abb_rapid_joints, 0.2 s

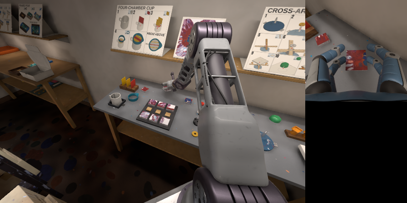R joints 24 56 90 -48 -26 122, 1030 -248 83, 80 0 -60, -2 -100 -2, 53, tips 18 -35 147, 18 34 146, -18 35 147, -18 -35 147. Torso joints 445. Base. Head -20 40. Camera 275 160 625, 72 -26 -64, -35 -94 0
MoveAbsJ [23.8,56.4,90.4,-48.2,-25.7,122.0], vmax, fine, tool0;
g_MoveTo 52.7;
Set_thumb [18.4,-34.7,146.6];
Set_index [18.4,34.0,146.3];
Set_middle [-18.4,35.1,146.5];
Set_ring [-18.4,-34.9,146.6];
Set_torso [444.7];
Set_base [0.0,0.0,0.0];
Set_head [-20.2,40.0];

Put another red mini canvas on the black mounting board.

MoveAbsJ [18.7,52.0,101.2,-22.1,-27.5,105.0], vmax, fine, tool0;
g_MoveTo 53.1;
Set_thumb [18.4,-34.8,146.6];
Set_index [18.4,33.5,146.4];
Set_middle [-18.4,33.6,146.2];
Set_ring [-18.4,-33.1,146.1];
Set_base [0.0,-0.1,0.0];
